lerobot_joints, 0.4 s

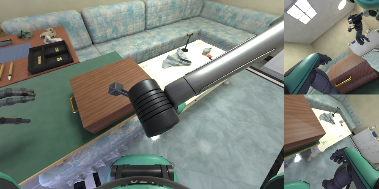R joints 129 23 -106 141 -92 100 -37, 308 -73 891, -12 -8 -99, 84 -54 -6, 65, tips 15 7 125, 21 87 126, 4 87 125, -12 88 122, -28 90 109. L joints -7 24 60 111 122 -100 -61, 318 391 920, 39 -63 -67, -40 55 -74, 96, tips 15 12 123, 21 -105 124, 4 -106 125, -12 -107 122, -27 -101 104. Torso joints 179. Base. Head 0 42. Camera 171 0 1213, 59 0 -81, 0 -100 0
{"right_j1.pos": 128.7, "right_j2.pos": 23.2, "right_j3.pos": -106.4, "right_j4.pos": 140.8, "right_j5.pos": -91.6, "right_j6.pos": 99.6, "right_j7.pos": -36.6, "right_grip.pos": 68, "right_thumb_x.pos": 15.1, "right_thumb_y.pos": 6.8, "right_thumb_z.pos": 124.5, "right_index_x.pos": 21.2, "right_index_y.pos": 86.9, "right_index_z.pos": 125.8, "right_middle_x.pos": 4.1, "right_middle_y.pos": 87.1, "right_middle_z.pos": 125.3, "right_ring_x.pos": -12.4, "right_ring_y.pos": 87.5, "right_ring_z.pos": 121.5, "right_little_x.pos": -27.6, "right_little_y.pos": 89.9, "right_little_z.pos": 109.0, "left_j1.pos": -7.2, "left_j2.pos": 24.2, "left_j3.pos": 60.0, "left_j4.pos": 110.7, "left_j5.pos": 121.7, "left_j6.pos": -100.1, "left_j7.pos": -60.8, "left_grip.pos": 100, "left_thumb_x.pos": 14.8, "left_thumb_y.pos": 12.0, "left_thumb_z.pos": 123.1, "left_index_x.pos": 21.4, "left_index_y.pos": -105.3, "left_index_z.pos": 124.2, "left_middle_x.pos": 3.8, "left_middle_y.pos": -106.0, "left_middle_z.pos": 125.1, "left_ring_x.pos": -12.4, "left_ring_y.pos": -107.3, "left_ring_z.pos": 121.8, "left_little_x.pos": -27.3, "left_little_y.pos": -101.0, "left_little_z.pos": 104.0, "t1.pos": 179.1, "forward.pos": 0.0, "left.pos": 0.0, "turn_left.pos": 0.0, "pan.pos": 0.0, "tilt.pos": 42.1}

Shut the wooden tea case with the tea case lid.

{"right_j1.pos": 130.0, "right_j2.pos": 22.5, "right_j3.pos": -107.2, "right_j4.pos": 140.5, "right_j5.pos": -86.9, "right_j6.pos": 99.0, "right_j7.pos": -38.7, "right_grip.pos": 82, "right_thumb_x.pos": 15.1, "right_thumb_y.pos": 1.0, "right_thumb_z.pos": 124.6, "right_index_x.pos": 21.2, "right_index_y.pos": 93.1, "right_index_z.pos": 125.9, "right_middle_x.pos": 4.0, "right_middle_y.pos": 92.9, "right_middle_z.pos": 125.4, "right_ring_x.pos": -12.5, "right_ring_y.pos": 93.4, "right_ring_z.pos": 121.6, "right_little_x.pos": -27.9, "right_little_y.pos": 94.2, "right_little_z.pos": 107.1, "left_j1.pos": -7.2, "left_j2.pos": 24.2, "left_j3.pos": 60.0, "left_j4.pos": 110.7, "left_j5.pos": 121.7, "left_j6.pos": -100.1, "left_j7.pos": -60.8, "left_grip.pos": 100, "left_thumb_x.pos": 14.9, "left_thumb_y.pos": 12.5, "left_thumb_z.pos": 122.9, "left_index_x.pos": 21.3, "left_index_y.pos": -105.4, "left_index_z.pos": 124.0, "left_middle_x.pos": 3.9, "left_middle_y.pos": -106.2, "left_middle_z.pos": 125.0, "left_ring_x.pos": -12.4, "left_ring_y.pos": -107.2, "left_ring_z.pos": 121.9, "left_little_x.pos": -27.7, "left_little_y.pos": -103.5, "left_little_z.pos": 102.7, "t1.pos": 179.1, "forward.pos": -0.1, "left.pos": 0.0, "turn_left.pos": 0.0, "pan.pos": 0.1, "tilt.pos": 42.0}
